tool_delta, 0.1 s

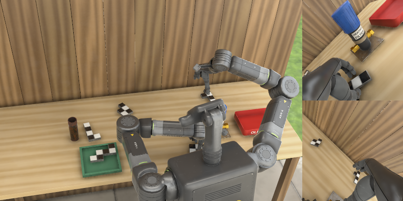R 254 1132 1450, 0 100 0, -36 0 93, 96, tips 15 -12 123, 21 106 124, 4 106 125, -13 107 122, -28 104 102. L 253 1396 1332, 0 100 0, -2 0 -100, 38, tips 15 -19 125, 24 -73 125, 6 -72 125, -10 -40 66, -21 -40 60. Base. Camera 1420, 2 65 76, 100 -2 0

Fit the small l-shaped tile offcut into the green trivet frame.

R500500500500500500500 L500500504500500500492t500496500i500505500m500505500r500500500l500500500
